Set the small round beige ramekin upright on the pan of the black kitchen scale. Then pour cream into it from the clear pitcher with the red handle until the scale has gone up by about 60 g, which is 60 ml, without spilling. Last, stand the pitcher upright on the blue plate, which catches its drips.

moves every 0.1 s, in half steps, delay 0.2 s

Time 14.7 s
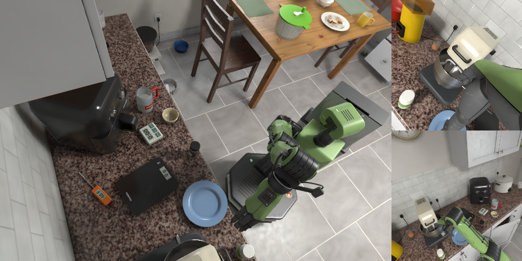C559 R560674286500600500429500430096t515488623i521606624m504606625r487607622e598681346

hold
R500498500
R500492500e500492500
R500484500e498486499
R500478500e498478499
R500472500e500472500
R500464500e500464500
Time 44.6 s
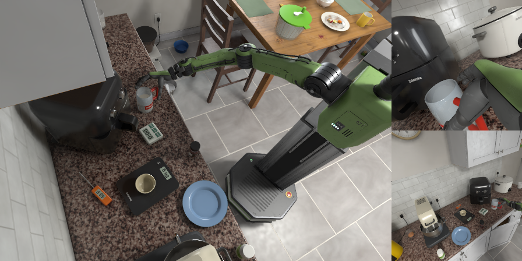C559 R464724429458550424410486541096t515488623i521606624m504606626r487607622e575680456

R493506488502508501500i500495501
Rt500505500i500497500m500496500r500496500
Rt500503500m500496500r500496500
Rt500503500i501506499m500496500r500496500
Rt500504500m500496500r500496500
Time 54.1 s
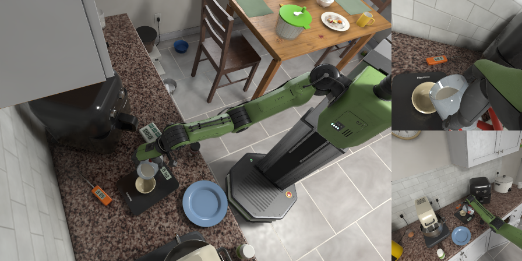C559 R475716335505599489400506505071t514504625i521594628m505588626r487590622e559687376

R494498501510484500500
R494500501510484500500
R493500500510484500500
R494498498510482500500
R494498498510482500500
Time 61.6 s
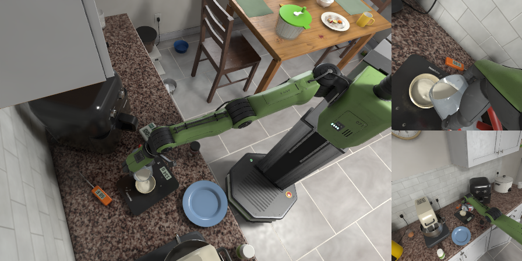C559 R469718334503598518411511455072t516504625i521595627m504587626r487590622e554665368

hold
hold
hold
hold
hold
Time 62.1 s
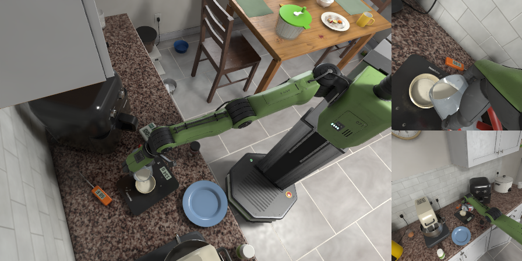C559 R469718334503598518411511455072t516504625i521595627m504587626r487590622e554665368

hold
hold
hold
Rt501541493m500487498
hold
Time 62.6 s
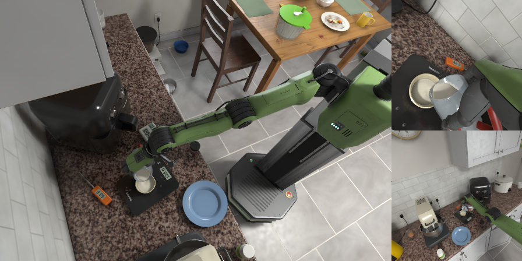C559 R469718334503598518411511455072t516504625i521595627m504587626r487590622e554665368

hold
hold
R503496502498508499500
R507494505494518498500
R510494507493522500500
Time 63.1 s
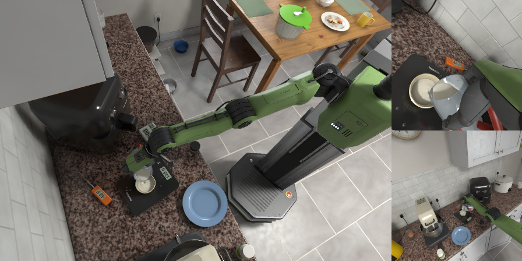C559 R469718334503598518411511455072t515504625i521595627m504587626r487590622e554665368

R511494505493522500500
R511494505491522499500
R510494507491522499500
R510496507493520500500
R511494505493518500500
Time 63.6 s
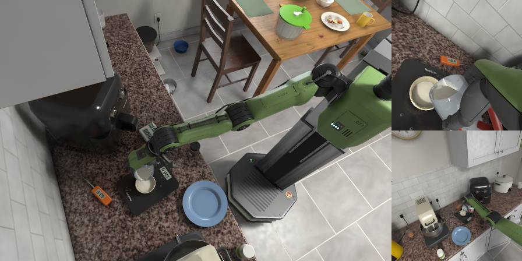C559 R471717334506599510405509471072t515504625i521595627m504587626r487590622e556674370

R508494503496514499500
R505496503497508501500
hold
hold
hold
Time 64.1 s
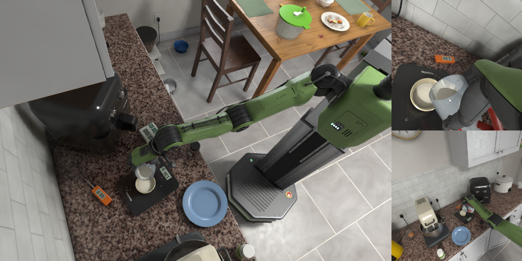C559 R472717335507600502401508485072t515504625i521595627m504587626r487590622e557679372

hold
hold
hold
hold
hold
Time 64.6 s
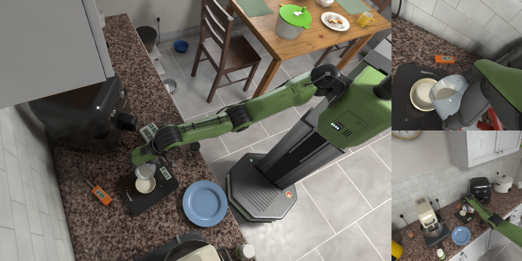C559 R473717335507600502401508485072t515504625i521595627m504587626r487590622e557679372

hold
R502498501
R499498502503494502500
R496498499507486507500
R492500497511478512500
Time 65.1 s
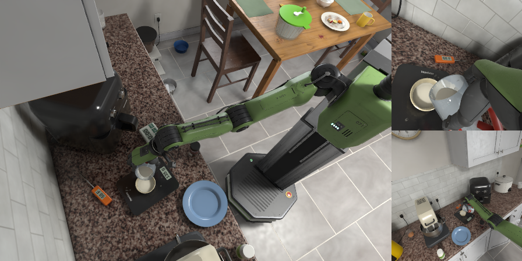C559 R472717335507600502401508485072t515504625i521595627m504587626r487590622e557679372

R491502496513474516500
R491502496514472515500
R492502494514474512500
R495502494513476509500
R495502494513478506500
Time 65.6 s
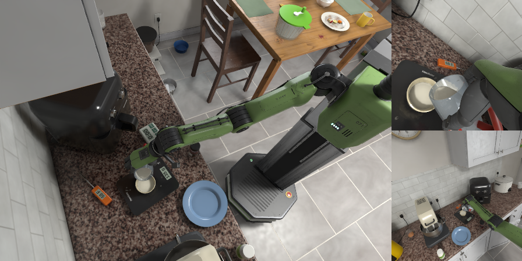C559 R470718334495599512406500465072t515504625i521595627m504587626r487590622e558681373

R498500496509484504500
R499498497506490502500
R501500498503494502500
hold
R502498501502498501500
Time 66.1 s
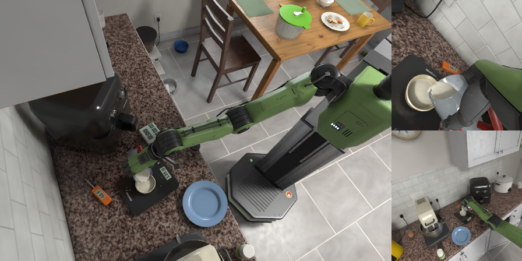C559 R468719333487597520414499450072t515504625i521595627m504587626r487590622e558680371

hold
Rt503541493i501488501
R503498502500502500500
R504496505495510497500
R506492509492518494500
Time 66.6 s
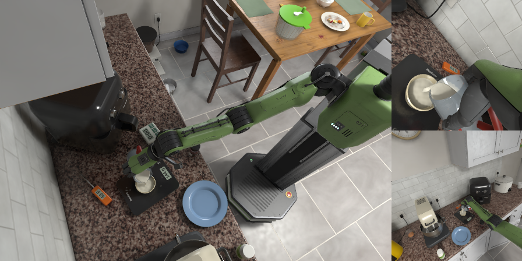C559 R467719333486597521415499448072t515504625i521595627m504587626r487590622e558680371

R508490510490524490500
R510492510487528487500
R512490508487530487500
R513492509488528489500
R508494506493518493500
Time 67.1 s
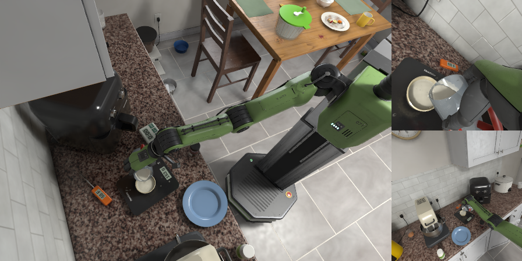C559 R469718334497599513407502463072t515504625i521595627m504587626r487590622e557679372

hold
hold
hold
hold
hold
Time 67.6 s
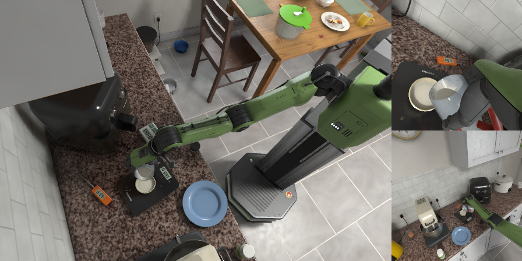C559 R471717334504600507403506476072t515504625i521595627m504587626r487590622e557679372

hold
hold
hold
hold
hold
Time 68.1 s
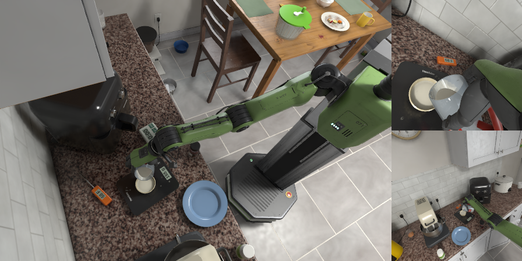C559 R471717334504600507403506476072t515504625i521595627m504587626r487590622e557679372

Rt504541493i499488501
hold
hold
hold
hold
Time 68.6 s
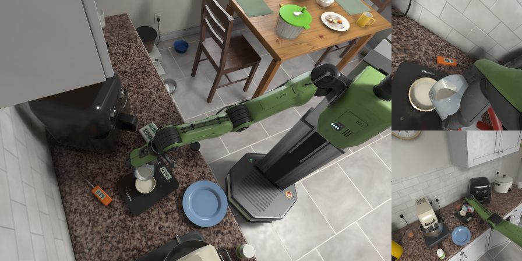C559 R471717334504600507403506476072t516504625i521595627m504587626r487590622e557679372

hold
hold
hold
hold
hold
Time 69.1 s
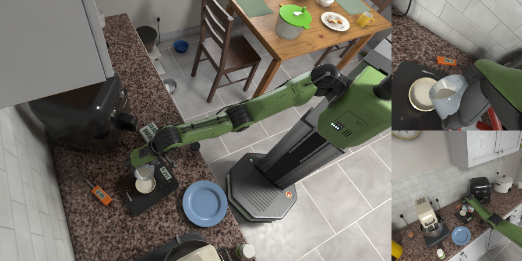C559 R471717334504600507403505476072t516504625i520595627m504587626r487590622e557679372

hold
R503496502
R506494502500502500500t502541493
R512494501497506501500
R522490496496510499500
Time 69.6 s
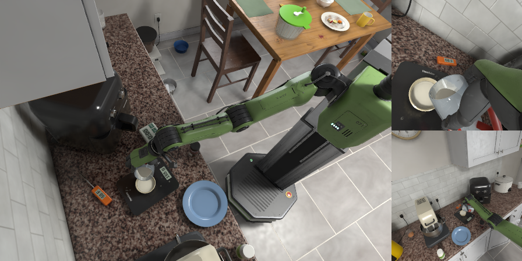C559 R471717334504600507403505476072t516504625i520595627m504587626r487590622e557679372

R533486491493514500500
R546484486486520503500
R556486482481524504500
R557490476478524504500
R552490473474522506500
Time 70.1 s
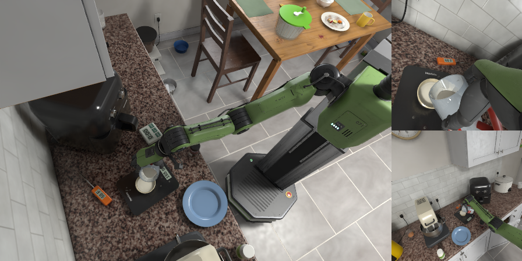C559 R478715332503600499401503487072t516504625i520595627m504587626r487590622e560688374

R550494473473520508500
R547496474470518509500t501541493i501489501
R546498476469514510500
R545498477469512510500
R544498479467510509500
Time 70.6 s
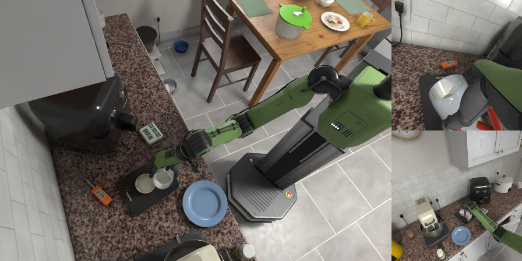C559 R492713325494596474400496507072t515504625i521595627m504587626r487590622e569703379

R544498479467508509500
R547500481466504511500
R547500484466502511500
R552502485466500511500t505541493
R557502483466496511500
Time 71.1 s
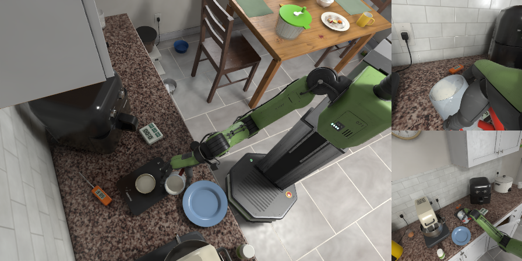C559 R503713318482583446402490518072t513504625i521595627m504588626r487590622e580715386

R568504481467492509500
R578508478468490507500
R583514477474488506500
R581520478482486505500
R563528482492490502500
